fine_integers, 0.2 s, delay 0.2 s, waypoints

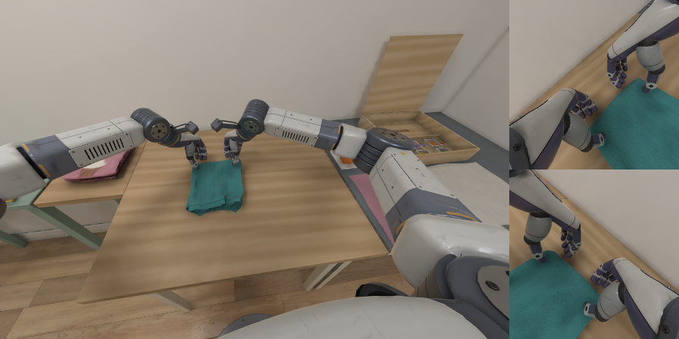R 622 -96 42, -13 20 -97, 98 14 -11, 42, tips 15 18 124, 21 76 125, 4 75 125, -12 76 122, -27 78 109. L 642 16 41, -18 -13 -97, -87 47 10, 42, tips 15 -18 124, 21 -76 125, 4 -76 125, -13 -76 122, -28 -78 109. Base. Head -18 46. Camera 127 -25 493, 66 -22 -72, -31 -95 0
62157,-9617,4199,-19135,-21889,-886,4215,1495,1832,12407,2108,7580,12536,389,7515,12508,-1236,7644,12153,-2746,7783,10924,64190,1553,4146,15048,-24971,248,4245,1496,-1813,12426,2102,-7553,12527,398,-7564,12535,-1284,-7620,12171,-2764,-7805,10944,0,0,0,-3149,8027

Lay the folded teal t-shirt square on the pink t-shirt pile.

62146,-9610,4106,-19139,-21893,-892,4105,1521,1897,12408,2104,7592,12536,392,7522,12505,-1230,7573,12154,-2746,7751,10923,64184,1570,4120,15055,-24977,272,4191,1507,-1786,12428,2099,-7564,12526,399,-7570,12531,-1281,-7635,12171,-2760,-7824,10942,6,5,-3,-3119,8032
